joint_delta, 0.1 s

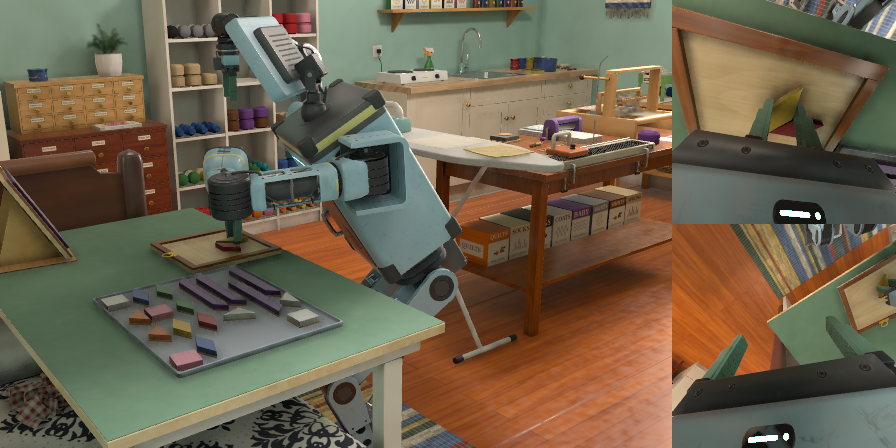R joints 52 128 17 108 140 -110 26, 293 -403 1196, 0 0 -100, 0 100 0, 110. L joints 118 9 -86 114 88 -95 124, 360 -28 862, 0 0 -100, -34 94 0, 30. Torso joints 337. Base. Camera 646 1889 1455, -28 -92 -28, -96 29 -1

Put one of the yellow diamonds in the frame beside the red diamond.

R499500500500500500500500 L491505492501488506495497 B500500500
